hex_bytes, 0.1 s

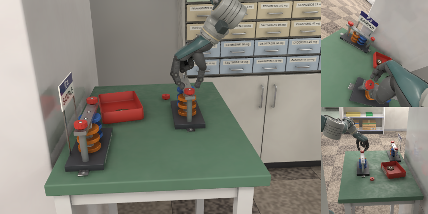R 70 276 862, 1 100 0, -99 1 15, 27, tips 10 22 124, 24 64 125, 7 64 126, -10 43 56, -22 42 51. Camera 406, -1 37 93, 100 3 0

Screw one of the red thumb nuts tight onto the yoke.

75584973D7FA7ED78F84F8117F88007FF81A8008028157FF80080D7F37F380D800
